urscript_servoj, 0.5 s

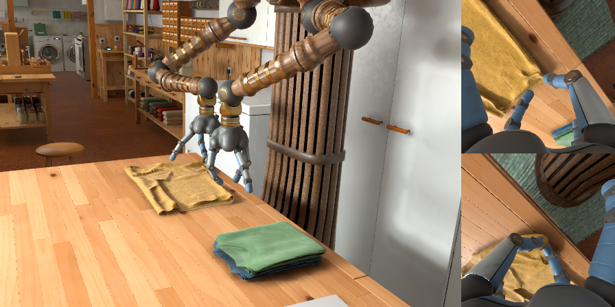R joints 44 56 -121 131 46 -93 11, 359 -51 894, 0 0 -100, 10 99 0, 0, tips 0 1 171, 140 0 161, 0 20 177, -140 0 161. L joints 62 89 -126 127 65 -62 66, 471 295 932, 0 0 -100, -100 10 0, 35, tips 0 27 179, 140 0 160, 0 -27 179, -140 0 160. Torso joints 475. Base. Camera 1242 1494 1440, -52 -80 -28, -84 54 3
servoj([0.7660, 0.9852, -2.1038, 2.2890, 0.7953, -1.6197, 0.2006]) # right
rq_move(255) # right
set_thumb([0.000, 0.001, 0.171]) # right
set_index([0.140, 0.000, 0.161]) # right
set_middle([0.000, 0.020, 0.177]) # right
set_ring([-0.140, 0.000, 0.161]) # right
servoj([1.0888, 1.5616, -2.2052, 2.2231, 1.1423, -1.0830, 1.1480]) # left
rq_move(210) # left
set_thumb([0.000, 0.027, 0.179]) # left
set_index([0.140, 0.000, 0.160]) # left
set_middle([0.000, -0.027, 0.179]) # left
set_ring([-0.140, 0.000, 0.160]) # left
set_torso([0.475])
set_base([0.000, 0.000, 0.0000])

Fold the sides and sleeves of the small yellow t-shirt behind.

servoj([0.7657, 0.9855, -2.1030, 2.2895, 0.7962, -1.6206, 0.2008]) # right
set_thumb([0.000, 0.010, 0.164]) # right
set_middle([0.000, 0.008, 0.171]) # right
servoj([1.0917, 1.5407, -2.2450, 2.2035, 1.1010, -1.0613, 1.1505]) # left
set_index([0.139, 0.000, 0.161]) # left
set_middle([0.000, -0.028, 0.179]) # left
set_base([0.000, 0.000, 0.0002])
